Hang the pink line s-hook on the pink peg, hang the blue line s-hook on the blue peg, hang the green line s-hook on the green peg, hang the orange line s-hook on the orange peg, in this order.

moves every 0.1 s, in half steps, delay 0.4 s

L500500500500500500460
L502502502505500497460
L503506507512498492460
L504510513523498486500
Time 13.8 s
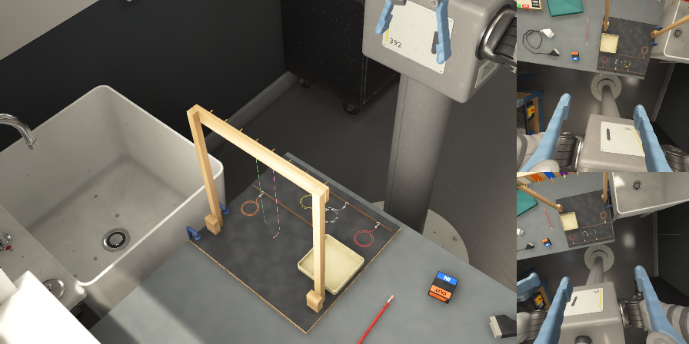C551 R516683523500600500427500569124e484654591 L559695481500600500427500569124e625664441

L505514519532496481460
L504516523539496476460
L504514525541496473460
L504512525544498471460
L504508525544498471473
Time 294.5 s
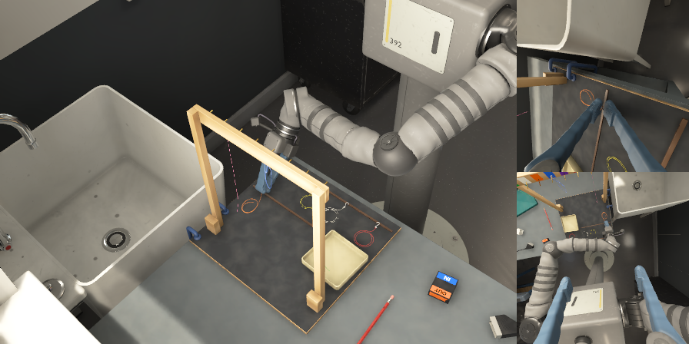C551 R516683523500600500427500569124e484654591 L476830501459579455553561559004e556760468

hold
hold
hold
hold
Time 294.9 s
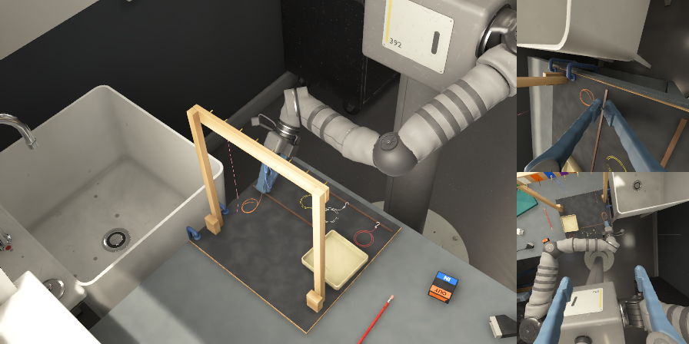C551 R516683523500600500427500569124e484654591 L477830501459579455553561559003e556760468

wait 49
L500500500
L504500503
L505500505
L505502505
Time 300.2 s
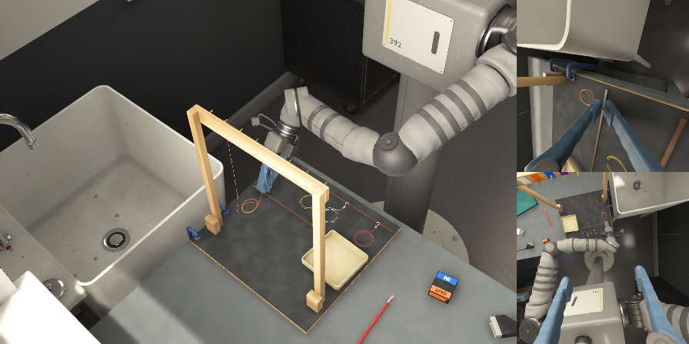C551 R516683523500600500427500569124e484654591 L477830501459579455553561558003e556760468

L505502507
L505500507
hold
hold
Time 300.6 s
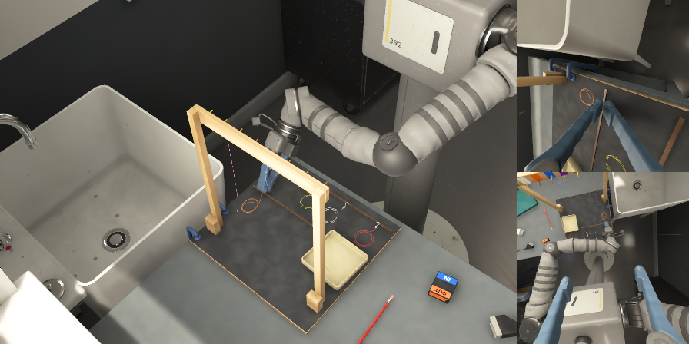C551 R516683523500600500427500569124e484654591 L477830501459579454553562558001e556761468

hold
hold
hold
hold
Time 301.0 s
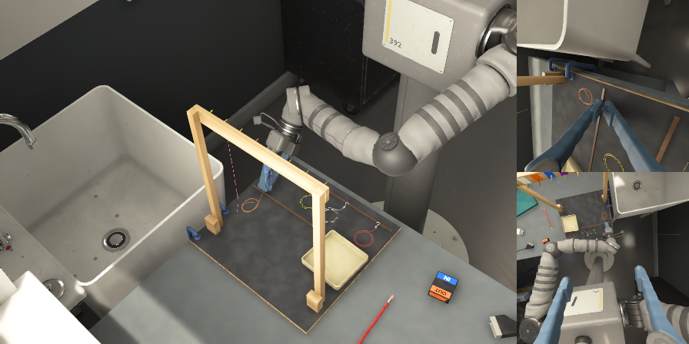C551 R516683523500600500427500569124e484654591 L478830502459579454553562558001e556761468

hold
hold
hold
hold
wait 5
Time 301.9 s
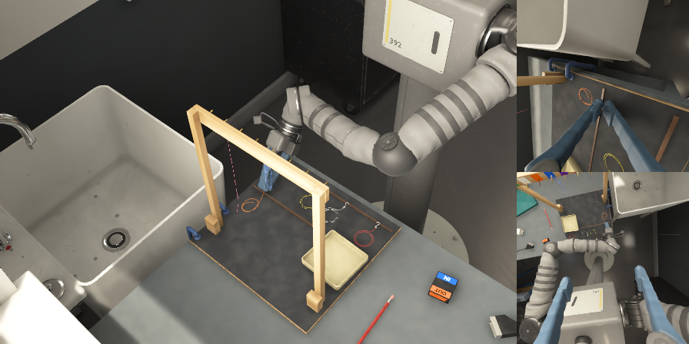C551 R516683523500600500427500569124e484654591 L478830502459579454553562558001e556761468

hold
hold
hold
hold
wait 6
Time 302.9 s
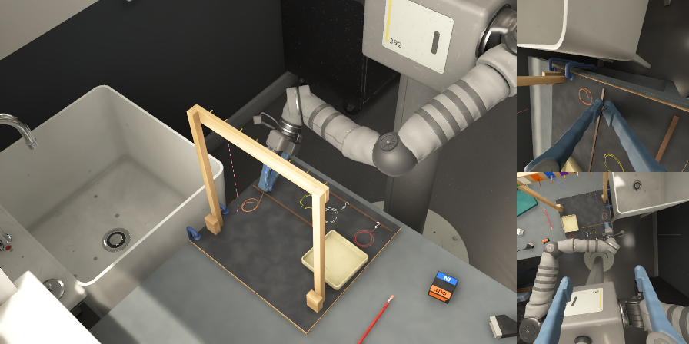C551 R516683523500600500427500569124e484654591 L478830502459579454553562558001e556761468

hold
hold
hold
hold
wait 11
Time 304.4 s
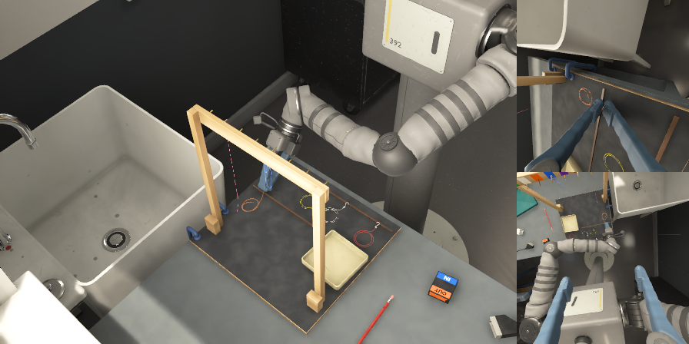C551 R516683523500600500427500569124e484654591 L478830502459579454553562558001e556761468

hold
hold
hold
hold
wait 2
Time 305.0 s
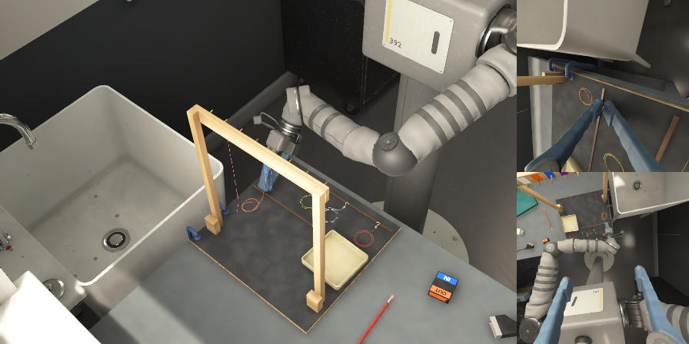C551 R516683523500600500427500569124e484654591 L478830502459579454553562558001e556761468

hold
hold
hold
hold
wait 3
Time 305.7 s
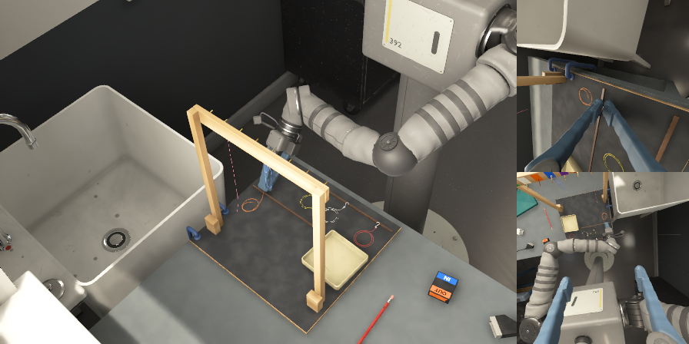C551 R516683523500600500427500569124e484654591 L478830502459579454553562558001e556761468

hold
hold
hold
hold
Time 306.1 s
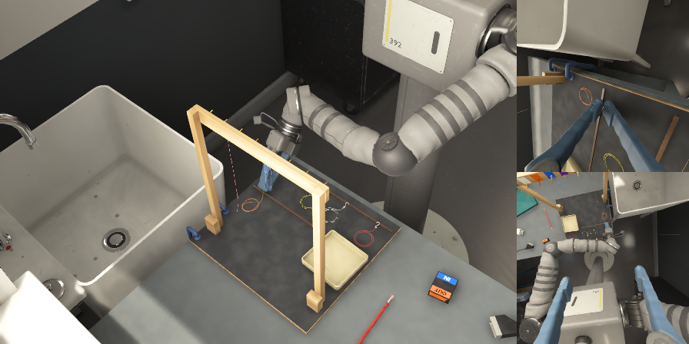C551 R516683523500600500427500569124e484654591 L478830502459579454553562558001e556761468

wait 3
L502490500
L502480502
L503468505
L504460503
L506452491495502505500e499472482
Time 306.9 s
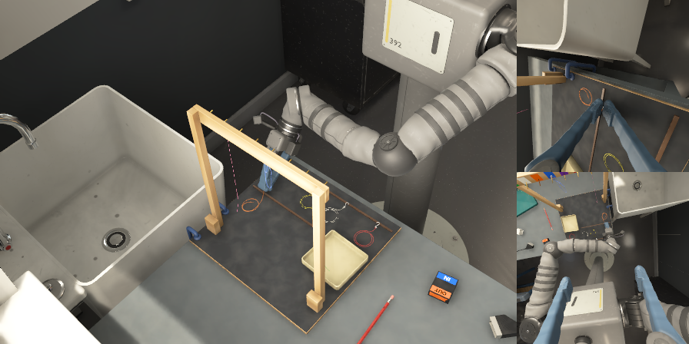C551 R516683523500600500427500569124e484654591 L478830502459579454553562558001e556761468

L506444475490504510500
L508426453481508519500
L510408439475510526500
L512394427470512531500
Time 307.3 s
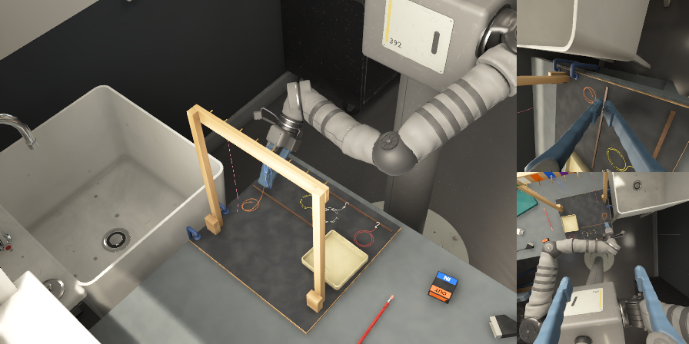C551 R516683523500600500427500569124e484654591 L478825503458579454553562558001e556759468

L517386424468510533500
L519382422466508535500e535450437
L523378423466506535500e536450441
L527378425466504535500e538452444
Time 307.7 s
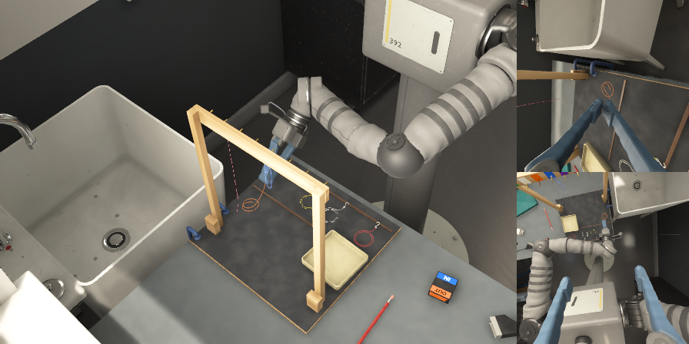C551 R516683523500600500427500569124e484654591 L480814496449569449548572550001e557754461

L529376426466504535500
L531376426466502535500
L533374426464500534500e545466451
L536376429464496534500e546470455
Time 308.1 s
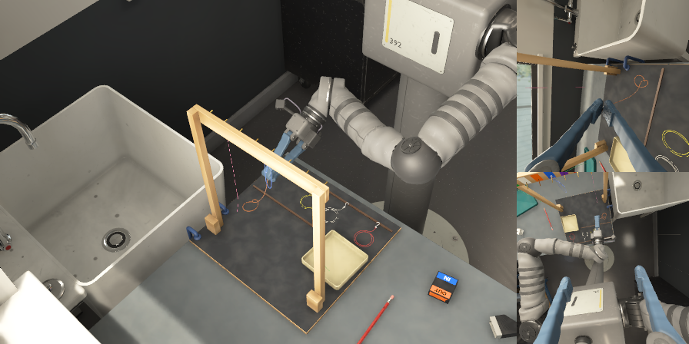C551 R516683523500600500427500569124e484654591 L483793482433546441533589531001e564744448

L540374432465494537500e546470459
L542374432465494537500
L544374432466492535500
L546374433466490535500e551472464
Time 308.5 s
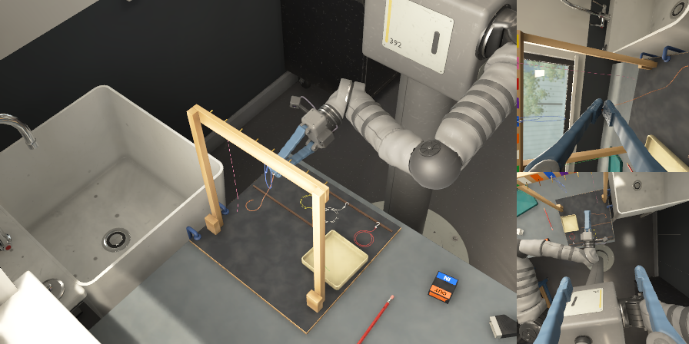C551 R516683523500600500427500569124e484654591 L488776472427524437518597516001e570739442

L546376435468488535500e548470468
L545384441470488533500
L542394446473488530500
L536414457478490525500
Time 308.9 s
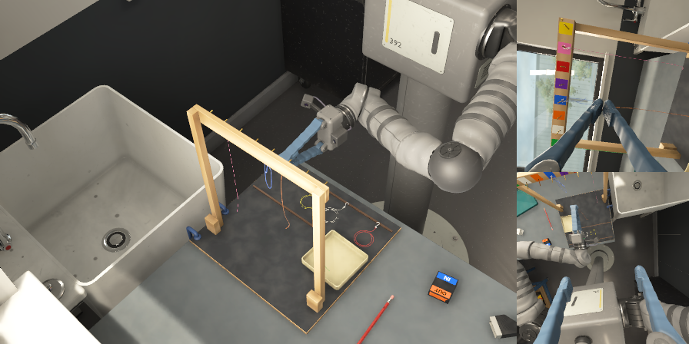C551 R516683523500600500427500569124e484654591 L495753460427495432497600496001e580733433

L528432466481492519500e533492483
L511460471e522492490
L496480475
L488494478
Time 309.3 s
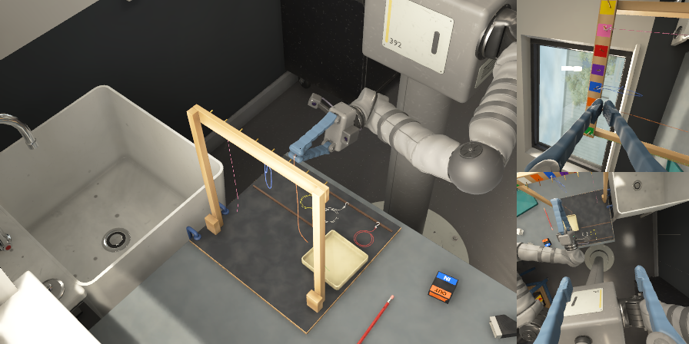C551 R516683523500600500427500569124e484654591 L501738452433475430483597482001e585729430

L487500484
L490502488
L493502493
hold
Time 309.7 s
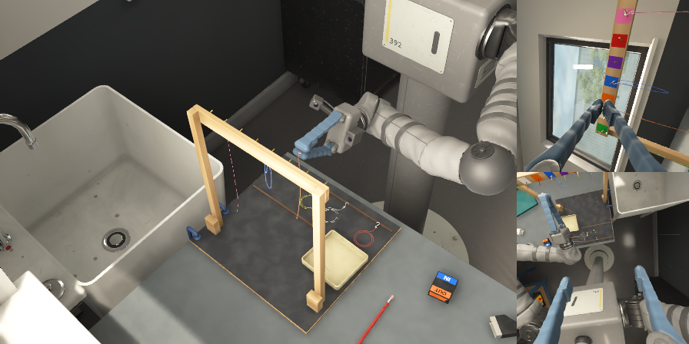C551 R516683523500600500427500569124e484654591 L503731447437466430477594475001e589727428

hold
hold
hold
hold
